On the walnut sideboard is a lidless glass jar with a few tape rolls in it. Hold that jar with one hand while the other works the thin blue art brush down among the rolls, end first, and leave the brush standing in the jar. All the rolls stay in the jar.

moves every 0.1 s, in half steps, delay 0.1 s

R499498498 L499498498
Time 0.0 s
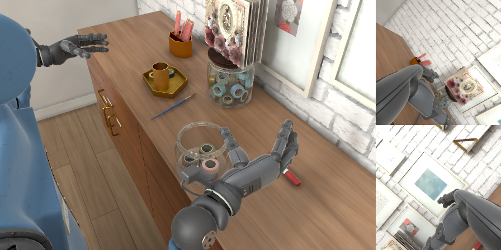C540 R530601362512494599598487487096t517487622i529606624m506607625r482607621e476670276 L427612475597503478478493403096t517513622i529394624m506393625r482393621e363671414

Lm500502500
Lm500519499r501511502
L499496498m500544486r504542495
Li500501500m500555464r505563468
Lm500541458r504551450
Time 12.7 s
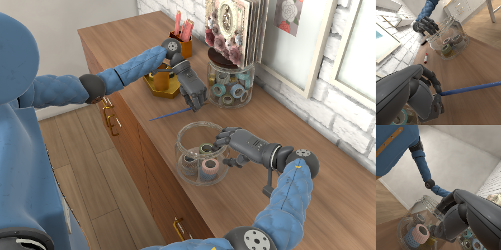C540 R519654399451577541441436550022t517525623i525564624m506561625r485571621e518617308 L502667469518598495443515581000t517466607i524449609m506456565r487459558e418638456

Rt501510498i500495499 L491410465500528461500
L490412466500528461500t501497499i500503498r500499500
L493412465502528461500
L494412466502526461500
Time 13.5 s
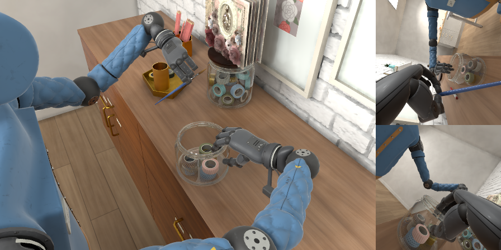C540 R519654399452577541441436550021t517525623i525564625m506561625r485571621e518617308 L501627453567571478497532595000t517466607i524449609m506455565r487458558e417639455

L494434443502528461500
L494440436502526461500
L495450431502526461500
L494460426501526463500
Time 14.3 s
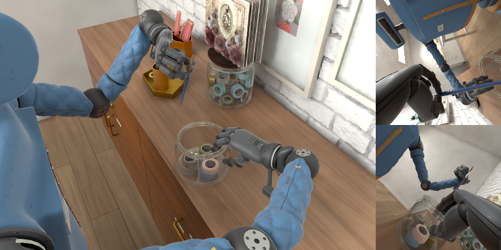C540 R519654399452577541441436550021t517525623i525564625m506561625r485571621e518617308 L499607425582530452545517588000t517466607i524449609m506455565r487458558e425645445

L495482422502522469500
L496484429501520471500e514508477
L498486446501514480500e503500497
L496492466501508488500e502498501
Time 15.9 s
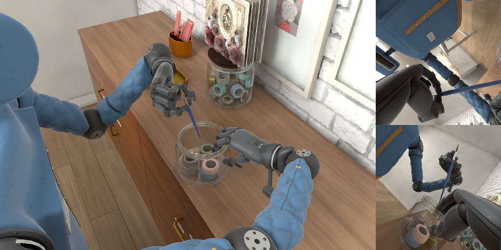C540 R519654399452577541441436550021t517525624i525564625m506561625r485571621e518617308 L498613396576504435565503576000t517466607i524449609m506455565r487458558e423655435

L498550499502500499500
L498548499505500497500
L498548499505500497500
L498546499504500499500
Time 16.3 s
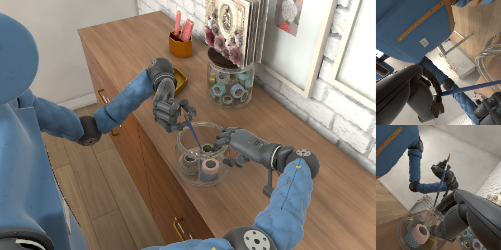C540 R519654399452577541441436550021t517525624i525564625m506561624r485571621e518617308 L498626396576504435565500576000t517466607i524449609m506455565r487458558e417660432

L499540498505500497500
Rt501507499i500496499m500497499 L497532497507500496500
L497526495507500498500
L497520495505500497500
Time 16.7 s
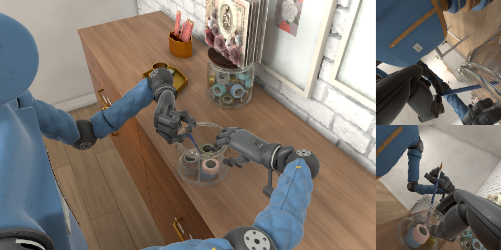C540 R519654399452577541441436550021t517525624i525564625m506561624r485571621e518617308 L497634396576505435565496575000t517466607i524449609m506455565r487458558e414662431

L495520495505500495500
L495520495507500496500
L497520495507500496500
L497518497505500497500
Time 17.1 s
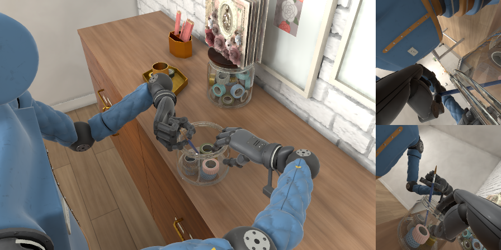C540 R519654399452577541441436550022t517525624i525564625m506561625r485571621e518617308 L497639395576505435565490575000t517466607i524449609m506455565r487458558e412663430

L497512497502498499500
L497506497502500499500
L499502498502500499500
hold
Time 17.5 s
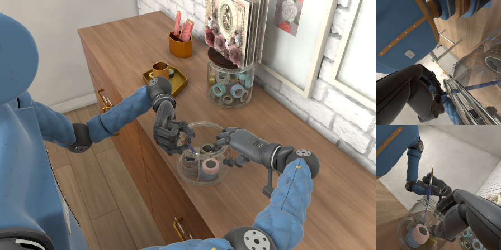C540 R519654399452577541441436550022t517525624i525564625m506561625r485571621e518617308 L497642395576506435565488575000t517466607i524449609m506455565r487458558e411664429

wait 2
Lt501498499i500502499
Lt499500500i500501500
Lt500501500i500499500
Lt500502500i500498500
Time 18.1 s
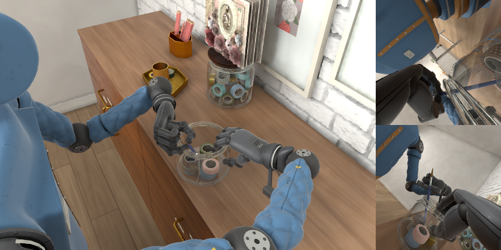C540 R519654399452577541441436550022t517525624i525564625m506561625r485571621e518617308 L497642395576506435565488575000t517467607i524449609m506455565r487458558e411664429

Lt500502500i500497500
Lt500503500i500497500
Lt500508500i501489500m500501504r500501503
Lt500509502i501487500m500501507r500501505
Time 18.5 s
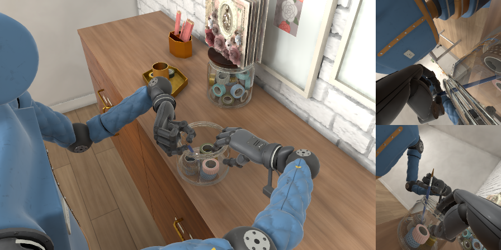C540 R519654399452577541441436550022t517525624i525564625m506561625r485571621e518617308 L497642395576506435565488575002t516469607i525446609m506455565r487458558e411664429

Lt501505500m500501507r500502506
Lt501500500m500500505r500501505
Rt500504499i500498499m500498499 L496496501t501502499i501495500m500500503r500500504
Rt500499500i500499500m500499500 L491496504t500506500i501493500m500500502
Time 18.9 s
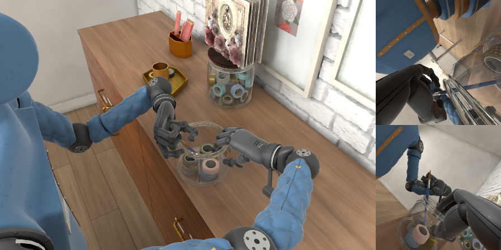C540 R519654399452577541441436550022t517525624i525564625m506561625r485571621e518617308 L497642395576506435565488575015t517476608i526433609m506456572r487460564e411664429

Ri500501500m500501500r500501500 L483494510
Rt500498500i500502500m500502500r500502500 L477490519t500503500m500500501r500500501
Rt500498500i500502500m500503500r500503500 L469486525
Rt500497500i500503500m500503500r500504500 L461482529
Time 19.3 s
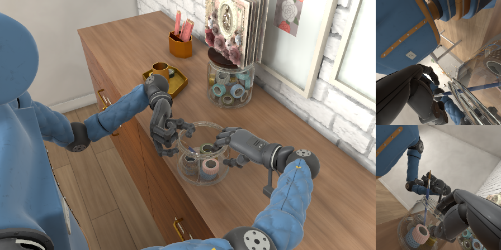C540 R519654398451577542442436550025t517523624i525566625m506562625r485572621e518617308 L493640398576506436565488575023t517481608i526426609m506457575r487459567e407664432

R497492497t500492500i501509500m500512500r499508500 L454474535
R499486498t500488500i501513500m500513500r499513500 L448464540
R501474496i501512500m500514500 L446460542
R502464492t500496500m500510500r500505500 L446460542
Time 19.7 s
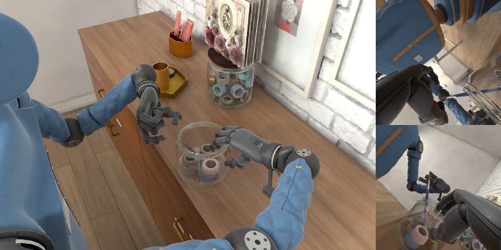C540 R519653398451577542442436550042t517515624i526575625m506573625r484580621e519617307 L484635406576506436565488575023t517481608i526426609m506456575r487459567e402663436

R513456483r500499500 L454466534
R530454471m500502500r500497500 L469476523
R544456458r500497500 L484486512
R552460451 L493494502
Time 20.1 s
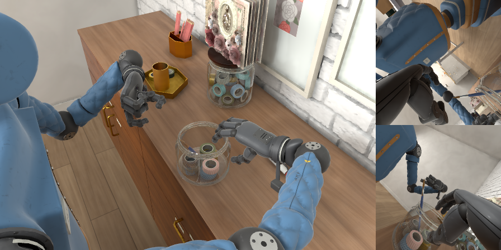C540 R523645395452577542442436550054t517511624i527582625m506582625r484584621e521612304 L474629414576506436565488575023t517481608i526426609m506456575r487459567e397661441

R555464448
R552464450
R542470459
R526480472
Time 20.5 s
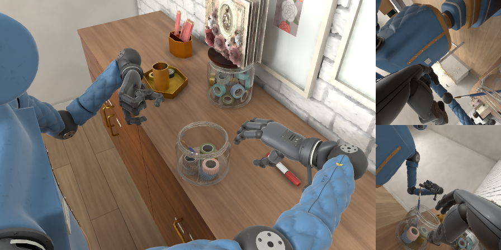C540 R536637384451577542442436550054t517511624i527582625m506582625r484583621e522608303 L474628414576506435565488575023t517481608i526426609m506456575r487459567e396661441

R513486483
hold
hold
hold
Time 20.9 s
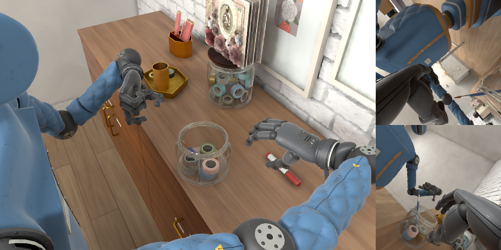C540 R540634381451577542442436550054t517511624i527582625m506582625r484582621e522606304 L474628414576506435565488575023t517481608i526426609m506456575r487459567e396661441

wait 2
R495498497 L498496499
hold
L500498500
hold
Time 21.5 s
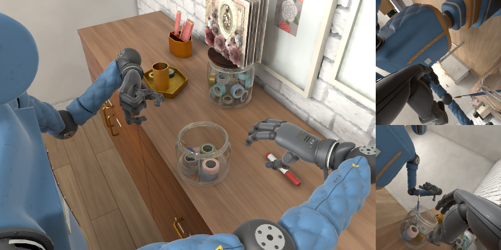C540 R540634380451577542442436550054t517511624i527582625m506582625r484582621e522606304 L474628414576506435565488575023t517481608i526426609m506456575r487459567e396661441

R496498499
hold
hold
hold
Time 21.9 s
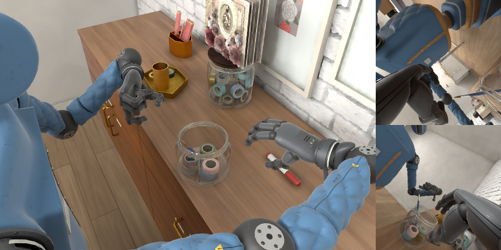C540 R540634381451577542442436550054t517511624i527582625m506582625r484582621e522606304 L474628414576506435565488575023t517481608i526426609m506456575r487459567e397661442

hold
hold
hold
hold
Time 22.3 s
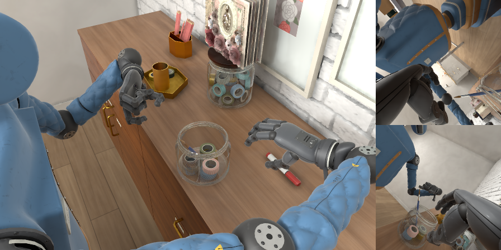C540 R540635381451577542442436550054t517511624i527582625m506582625r484582621e522606304 L474628414576506435565488575023t517481608i526426609m506456575r487459567e397661442

hold
hold
hold
hold
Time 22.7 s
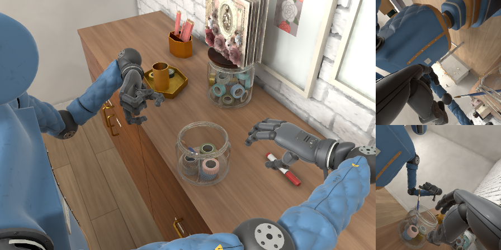C540 R540635381451577542442436550054t517511624i527582625m506582625r484582621e522606304 L474628414576506435565488575023t517481608i526426609m506456575r487459567e397661442

done
